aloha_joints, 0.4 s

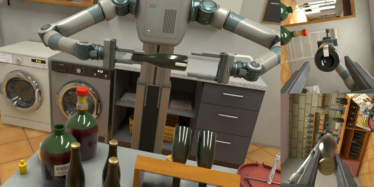R joints 39 57 -57 118 -30 37 3, 480 -73 480, 0 100 -1, -1 -1 -100, 34. L joints 54 67 -78 112 -6 46 -20, 483 153 477, 0 -100 1, 1 1 100, 85. Torso joints 924. Base. Camera 1573 -9 744, -93 -4 -37, -8 99 9
[0.948, 1.172, -1.359, 1.956, -0.105, 0.806, -0.349, 0.66, 0.686, 0.989, -0.991, 2.053, -0.528, 0.649, 0.051, 0.26, 0.924, 0.000, 0.000, 0.000]

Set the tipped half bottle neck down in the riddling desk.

[0.968, 1.049, -1.377, 2.014, -0.158, 0.635, -0.298, 0.66, 0.646, 0.971, -0.956, 2.042, -0.489, 0.664, 0.004, 0.18, 0.924, 0.000, 0.000, 0.000]
